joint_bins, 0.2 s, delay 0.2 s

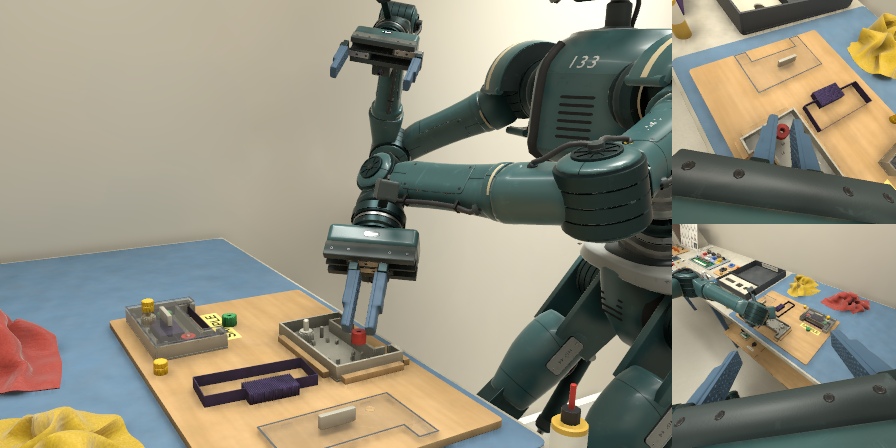R joints 53 37 -11 132 -97 89 2, 399 -106 338, 46 75 -47, 88 -45 15, 110. L joints 72 35 -87 101 -145 114 122, 513 263 64, 34 66 -67, 89 -45 1, 17. Torso joints 321. Base. Camera 713 972 350, -23 -95 -23, -97 23 1

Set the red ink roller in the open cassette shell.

128 128 128 128 128 128 128 255 129 128 127 128 129 128 129 23 128 128 128 128
